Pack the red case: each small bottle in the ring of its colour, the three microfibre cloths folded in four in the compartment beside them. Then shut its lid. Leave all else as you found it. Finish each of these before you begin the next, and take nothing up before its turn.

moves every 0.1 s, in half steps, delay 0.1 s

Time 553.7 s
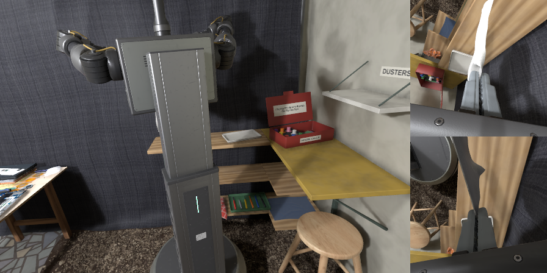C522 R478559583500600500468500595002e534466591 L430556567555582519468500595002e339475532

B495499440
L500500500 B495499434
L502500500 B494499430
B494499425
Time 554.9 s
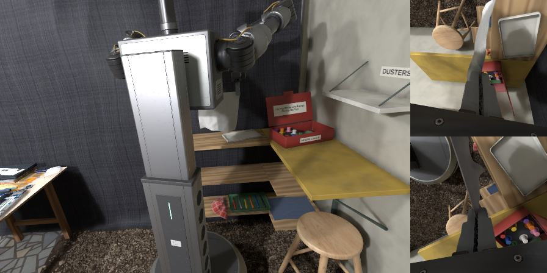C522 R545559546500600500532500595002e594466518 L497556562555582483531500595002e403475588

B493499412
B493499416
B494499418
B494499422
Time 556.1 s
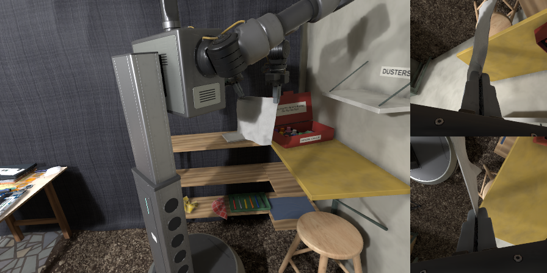C522 R575559482500600500579500561002e600466431 L544556521536582455579500562002e481475596

R500500500 B498498484
R500500502 L498500502 B498498493
L498500504 B501498494
B508498487
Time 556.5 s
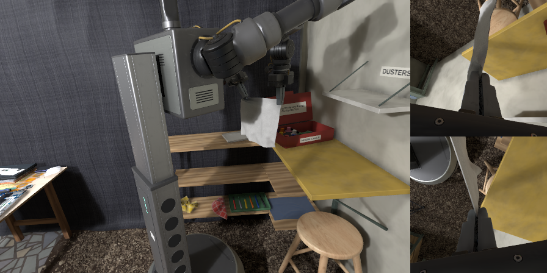C522 R576559475500600500583500556002e598466423 L547556516533582453582500557002e488475595

B516498476
R508504497 B525498467
L510502497 B532498460
B538498453
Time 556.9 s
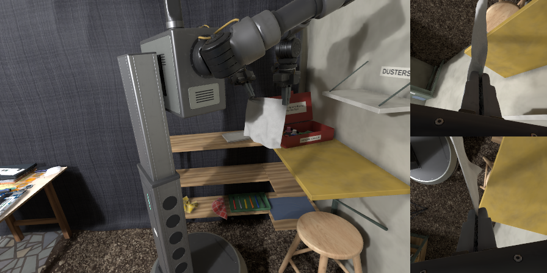C522 R582559467501600500588499548002e600466414 L557556511529582450587499549002e507475595

R502500500 B543498445
L498500500 B546497439
R500500496 B546498436
B546498435
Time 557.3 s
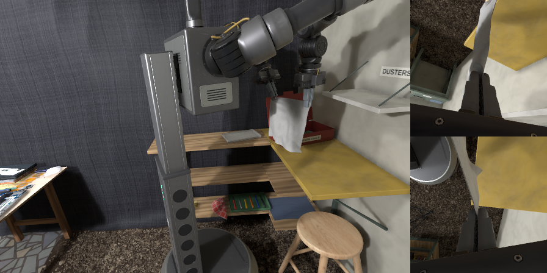C522 R598559453500600500595500530002e605466396 L583556501518582445595500532002e549475592

B544498438
B540499442
B534499452
B526500463
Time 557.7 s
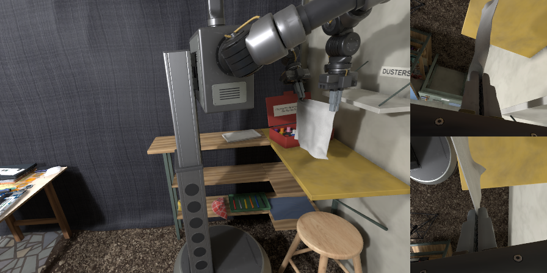C522 R612559433500600500599500510002e606466377 L606557483507582443599500512002e591475579

B518500474
R496496503 B510501487
L495498507
hold
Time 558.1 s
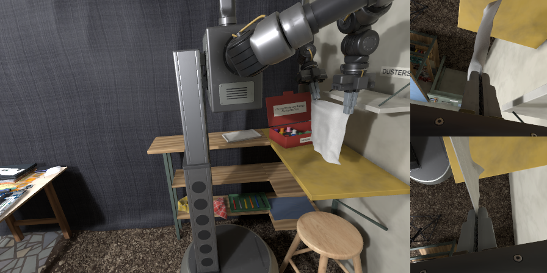C522 R617559424500600500600500502002e607466369 L615557474502582443600500503002e609475572

hold
R498500500 L498498500
hold
hold
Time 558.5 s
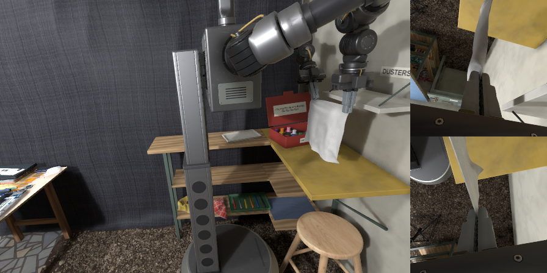C522 R616559425500600500600500502002e607466369 L615556476502582442600500503002e608475573

hold
hold
hold
B500500500
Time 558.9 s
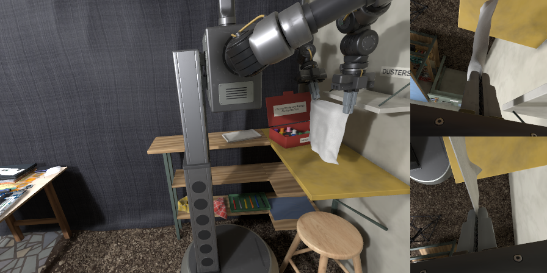C522 R616559424500600500600500502002e607466369 L615556475502582443600500503002e609475572

hold
hold
hold
hold
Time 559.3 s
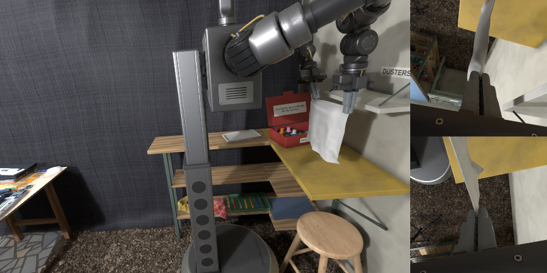C522 R616559424500600500600500502002e607466369 L615556475502582443600500503002e609475572

hold
hold
hold
hold
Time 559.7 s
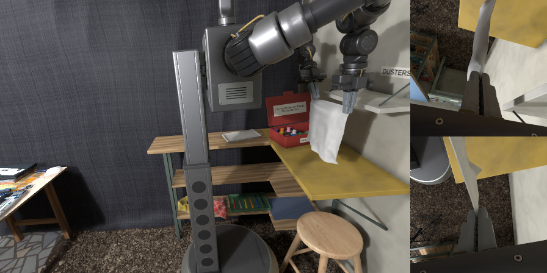C522 R616559424500600500600500502002e607466369 L615556475502582443600500503002e609475572

hold
hold
hold
hold
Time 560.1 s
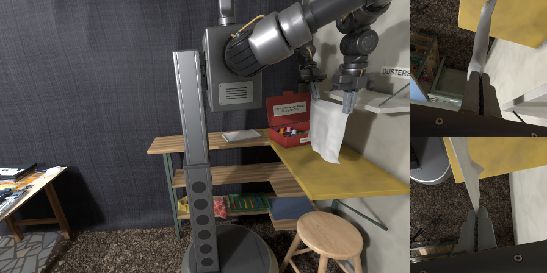C522 R616559424500600500600500502002e607466369 L615556475502582443600500503002e609475572

hold
hold
hold
hold
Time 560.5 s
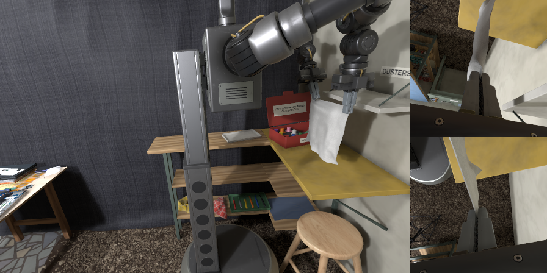C522 R616559424500600500600500502002e607466369 L615556475502582443600500503002e609475572

hold
hold
hold
hold
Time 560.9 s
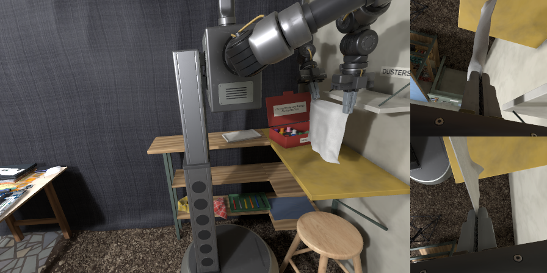C522 R616559424500600500600500502002e607466369 L615556475502582443600500503002e609475572

hold
hold
hold
hold
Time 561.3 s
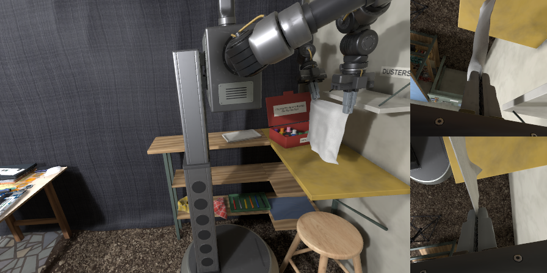C522 R616559424500600500600500502002e607466369 L615556475502582443600500503002e609475572

hold
hold
hold
hold
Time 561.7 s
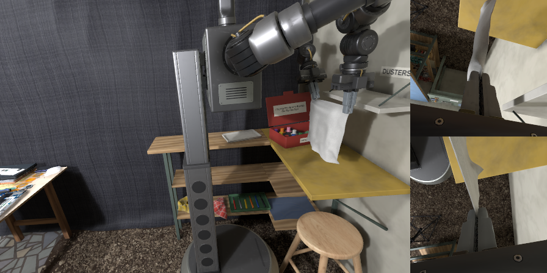C522 R616559424500600500600500502002e607466369 L615556475502582443600500503002e609475572

hold
hold
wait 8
R502502498498500498500 L502502498500494500500
R504504498 L504504498500484500500
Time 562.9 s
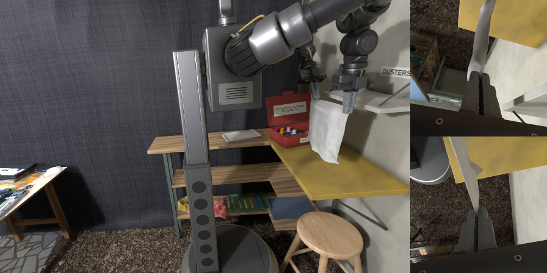C522 R616559424500600500600500502002e607466369 L615556475502582443600500503002e609475572

R506508497497500496500 L508506497502474500500
R509510495495502493500 L510508497502468502500
R509510495495502491500 L513508495502466502500
R509510495495502491500 L512510497502464500500
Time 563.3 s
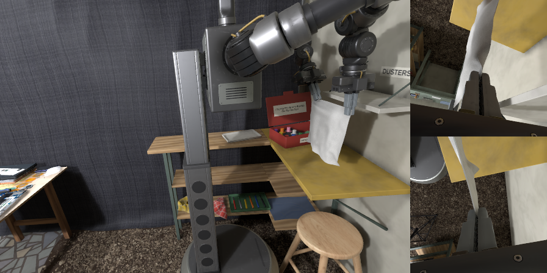C522 R618561424504600497600496501002e607467370 L617558474512582444598501522002e609475570

R509510495493500491500 L512508497502464500500
R509512493493500491500 L510510497502464500500
R509510495495500491500 L510510497502464502500e506478454
R509510495495502491500 L510510499502464502500
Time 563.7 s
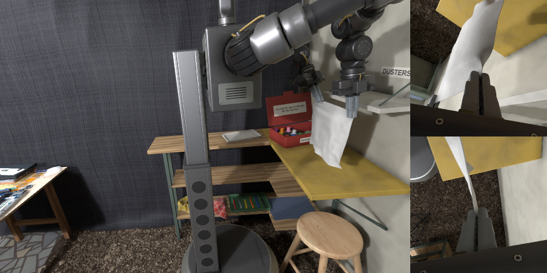C522 R620563423510599493600490501002e609467373 L619560474525583450589501546002e611473564

R509510495495502491500 L510508497502464500500
R509512495495502491500 L512508499504464500500
R509512495495500493500 L512510499504464502500
R511512495495498493500 L514512498502464502500
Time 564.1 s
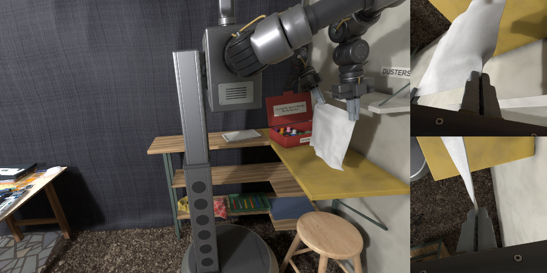C522 R621565422515598490599484501002e610468376 L622562473535584458575502566002e612469553

R511510495495498493500e506498519 L514514498502464500500
R511512495495500493500e505494523 L517514496502464500500
R509512495495500493500e503490525 L517514496502462500500
R509510495495500493500e503492523 L514514498502462502500
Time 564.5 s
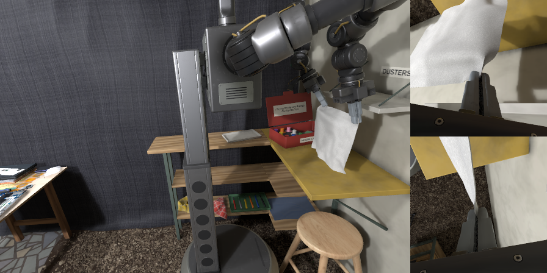C522 R624568421520597486598480502002e612468379 L625565472543585469556502583002e612466540

R508510497495498493500e506496519 L514512498502464502500
R510510497497498494500 L515512496502464502500
R510512497497500492500 L517514496502464500500
R511512495495500491500 L515516496502464500500
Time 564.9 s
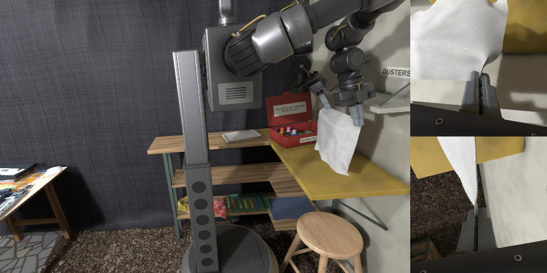C522 R626570420524596484597476503002e613468383 L628567472548586482532502595002e611465527

R508512497495498493500 L512514497502464502500
R508510497495498493500 L512514497502466502500e488504446
R506508499 L512510497502470500500e491504457
R504506498497500496500 L508508497502478500500e494506469
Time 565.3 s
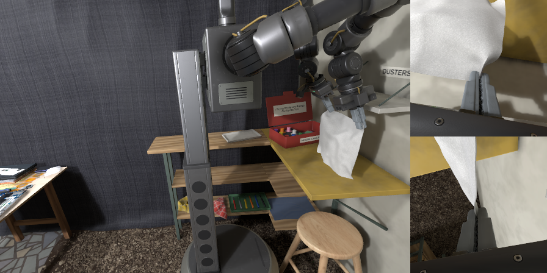C522 R628573419529594481596472505002e614470386 L631571471550586495508501600002e610467516

R502504498
L500502500500496500500
hold
hold
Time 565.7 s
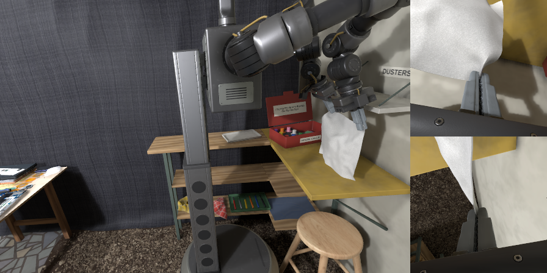C522 R628573419530593480595470505002e615471388 L632571471550586499501500600002e609468512

hold
hold
hold
R502500498 L502500500
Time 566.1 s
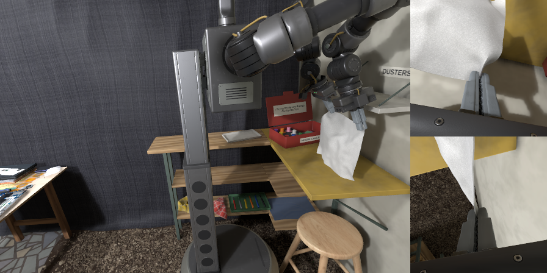C522 R628573419530593480595470505002e615470388 L632571471550586499501500600002e609468512

L504500500
R502500500
hold
hold
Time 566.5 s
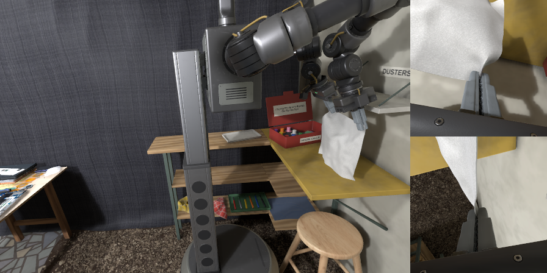C522 R628573419530593480595470505002e615471387 L632571471550586499501500600002e609468512

hold
hold
hold
hold
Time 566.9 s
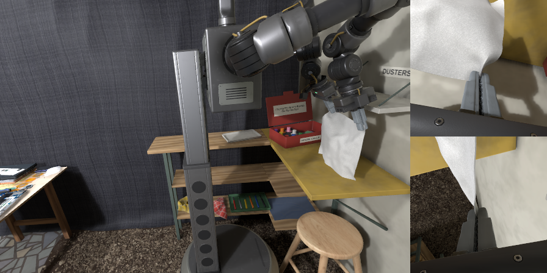C522 R628573419530593480595470505002e615471387 L632571471550586499501500600002e609468512

hold
hold
hold
R500504500 L500508500
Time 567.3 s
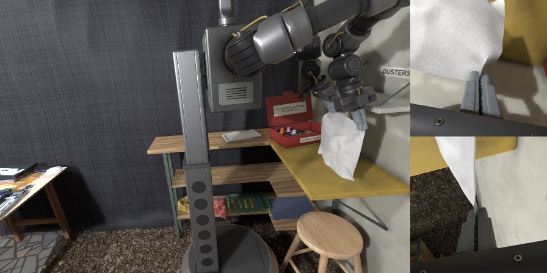C522 R628573419530593480595470505002e615471387 L632571471550586499501500600002e609468512

R500512498 L500518500500500502500e513526506
R500520498 L502530498500500504500e523546513
R500526500 L504538500e521548511
R500528502 L504542500500500504500
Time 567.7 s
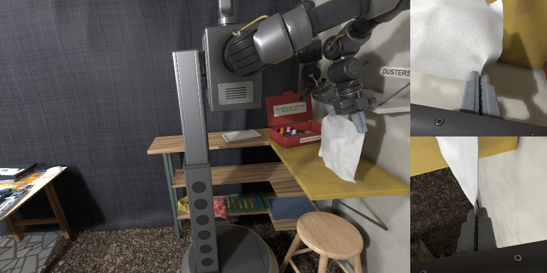C522 R628576419530593480595470505002e616472388 L632576470549587499501500600002e612472513

R498528500 L500540500502500504500
R492526499502500502500 L494534499
R486526498 L488528499500500502500
R484524498500500504500 L486524498
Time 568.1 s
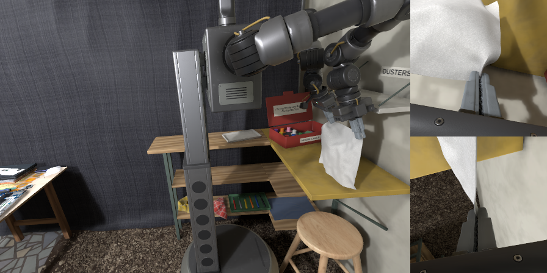C522 R628582419529594480596471505002e618478388 L632584471547588500501500600002e614480513

R482522500499502506500 L484522500500500504500e508530503
R478520501499502508500 L478522501499500506500e511538509
R471518503501502508500 L473520503499500506500e507530505
R469518502501500506500 L471518503502500504500e503520494
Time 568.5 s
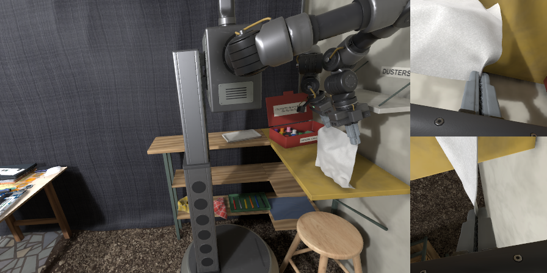C522 R623587419525595479597476504002e619481389 L628588470544590499501500600002e615486513

R470518500501502506500 L470518500501500506500
R470522498499502508500 L468522498501498506500
R470526500501502508500 L470526498499500506500
R469532502501502508500 L472530501499500508500
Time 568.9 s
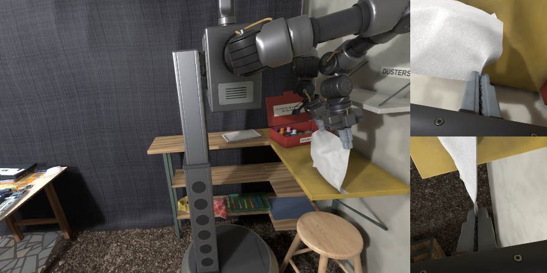C522 R617591419520596479598480503002e620485390 L622592470541591500501500600002e616490512

R472534501501502506500 L471534503499500508500
R472536501501500506500e505532505 L471536503501500508500
R472536501503500506500e503532504 L472536501501500508500
R470536500503502508500 L472536499501500508500
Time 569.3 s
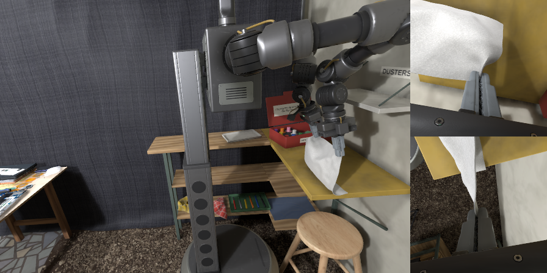C522 R612598419515597481599485502002e621491391 L617599471536593500501500600002e616496511

R472536501501502508500 L472536501499500506500
R472536501501502506500 L472536501499500506500
R472536501501500506500e504522500 L472536501499500508500e502542502
R470536500501502508500e502536498 L472536501501500508500e503552508
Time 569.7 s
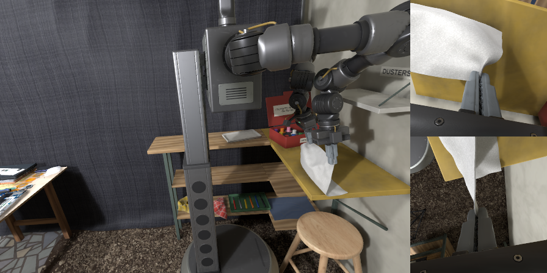C522 R606605419510598482599490501002e622499391 L611607471531595499501500600002e616502510

R472534501501502506500e500540496 L474536501501500506500e503550508
R478530501501502506500 L478530501499500506500
R484520500 L484520500
R490510501 L490510501500498502500
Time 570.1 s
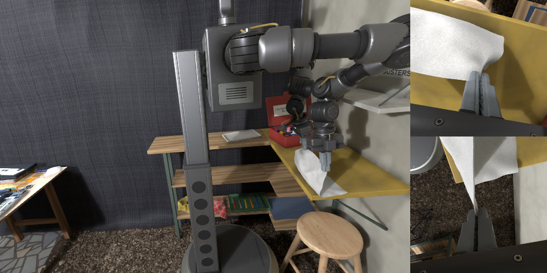C522 R601612419506598482600494500002e622506391 L606613471526596499501500600002e617512511

hold
hold
hold
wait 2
R508506501502498498500 L506506501500500502500
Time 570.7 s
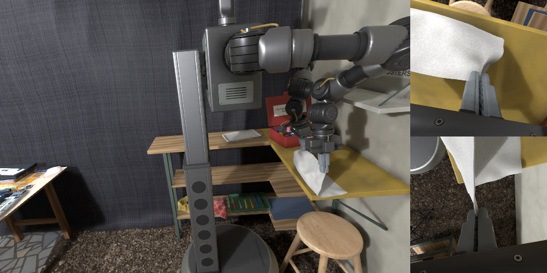C522 R600613419505598482600495500002e622507391 L605614471526597500501500600002e616513511

R516512502503496494500e495520487 L510512503500498504500
R528522503501494488500e496538483 L518518504499496508500
R536526504502492484500e495538489 L522524505501496510500
R540530505502492482500e495536493 L524526505501494510500
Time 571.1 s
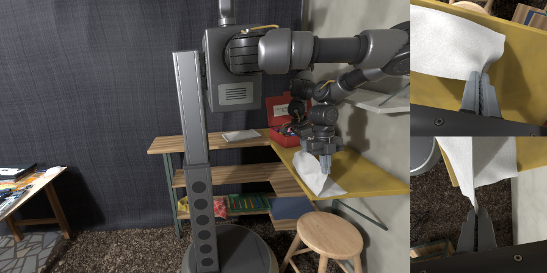C522 R603615419510598484600491502002e622511389 L607616471523597500499500600002e617514514

R537532507504492482500e495532493 L521528507499494508500
R536532506504492482500 L521528507499494508500
R534530504504492484500e490536485 L521530507499494510500
R528530503e487542474 L520528502
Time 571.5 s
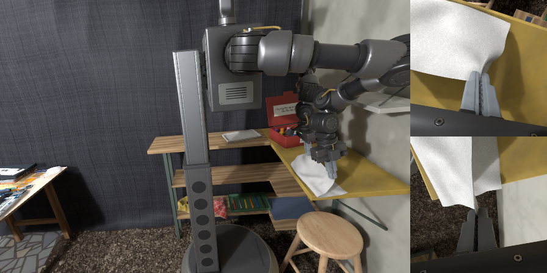C522 R611622421522597487597479508002e621518388 L612622472517599501496500600002e617518518

R524528501e487536476 L518528502
R522528501 L516528502
R520528502500500498500 L516526502
R520530502e489530489 L514528502e495528505
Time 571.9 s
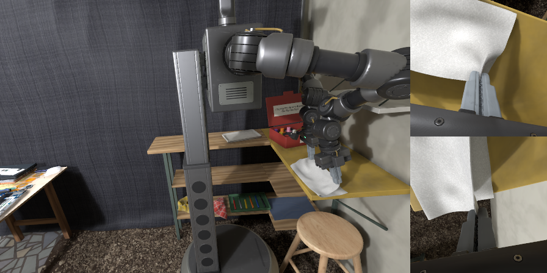C522 R616628421526596488596475509002e618525384 L616628473514599501494500600002e617522520

R518530502e484538480 L512530501e493540509
R520530500e486534482 L514532502e493538509
R518530500 L514530500
R516524500 L510524501
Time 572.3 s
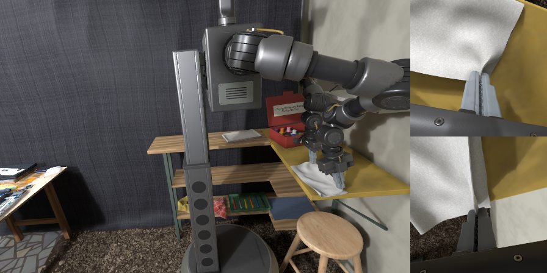C522 R620634421526596488596475509002e616531381 L618634473514599501494500600002e616529521

R510516501 L508516501
R506508501 L504510500
hold
hold
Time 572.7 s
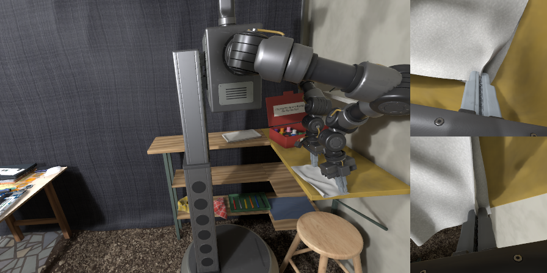C522 R623637421526596488596475509002e615534381 L620638473514599501494500600002e615532521

hold
R500500500500500500520 L500498500500500500520
R500498500500500500522 L500496500500500500522
L500496500
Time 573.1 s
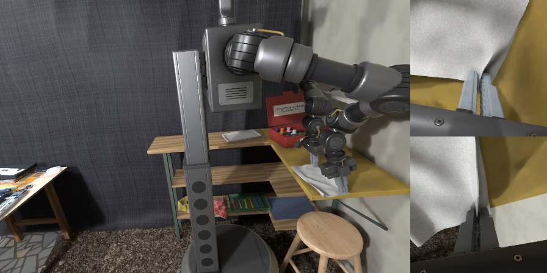C522 R623637421526596488596475509013e615534381 L620638473514599500494500600014e615532521

R500496500500500500505 L500496500500500500505
L498496500
R500496502
L500498500
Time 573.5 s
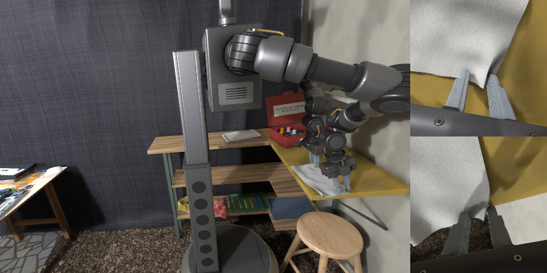C522 R623637421526596488596475509026e615533381 L620637473514599501494500600026e615531521

hold
hold
hold
R498490500500500500503 L500492500500500500503
R498480500500500500507 L500480500500500500507
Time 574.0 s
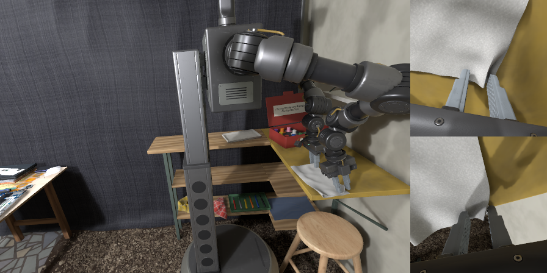C522 R623637421526596488596475509026e615533381 L620637473514599501494500600026e615531521

R500468498 L500468500
R500460500500500500511 L498460502500500500505
R500456500 L500456502
R500456500500500500503 L500456500
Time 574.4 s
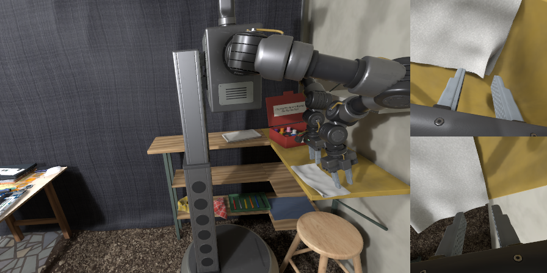C522 R622630421526596488596475509037e616529380 L620630473514599500494501600038e616527522

R500466500 L500464500
R502474500 L500474500
R500486500 L500486500
L500496500502500500503
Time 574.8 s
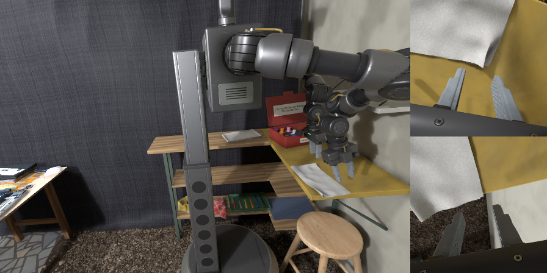C522 R623623421526596488596475509040e617524380 L620623473514599500494500600038e618522523

hold
L500500500500500500500
hold
hold
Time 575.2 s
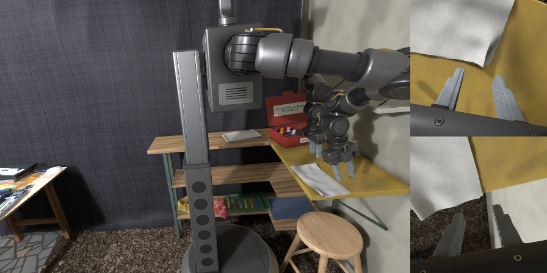C522 R623623421526596488596475509040e617524380 L620623473514599501494500600041e618521523

hold
hold
R497498508500494502500e503494504 L495494507500494500500
R494498515502486504500e503490506 L490486515498486502500
R491496527503476506500e502492504 L485476522496478503500
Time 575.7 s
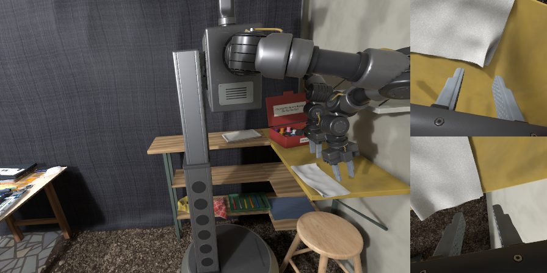C522 R622623422526596489596475510040e618523380 L620623474514599501493500600041e618521523

R486496535503470508500 L482472530494472503500
R485494539503468510500 L482468532494468503500
R485494539503468510500 L480468534496468503500
R486494537503468510500 L480468530495468505500
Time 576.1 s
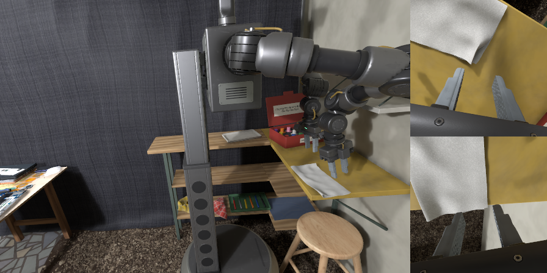C522 R620622428522597495594480529040e618522381 L617618479512599499474504597041e619519531

R484494534503468510500 L480470532495468505500
R486496535503468510500 L480468532494468503500
R486496537503466510497 L480468534494468503500
R486498537505466511500 L480468532493468505500e499478538
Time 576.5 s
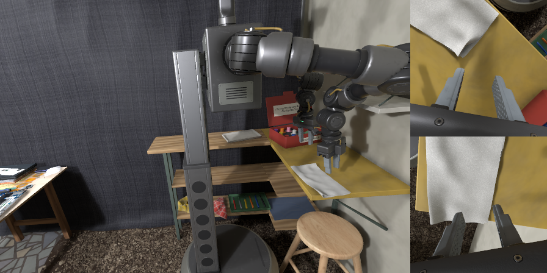C522 R617621435515599501586486549040e619521383 L612611486510600498453506588041e620516540

R488500537505468511500 L480468532495468505500e500476536
R489502537501468508500 L480468530495468505500e500464532
R489504541499468506500 L481468528496468503500e501454526
R489506543498466504500 L481468528496468503500e499456524
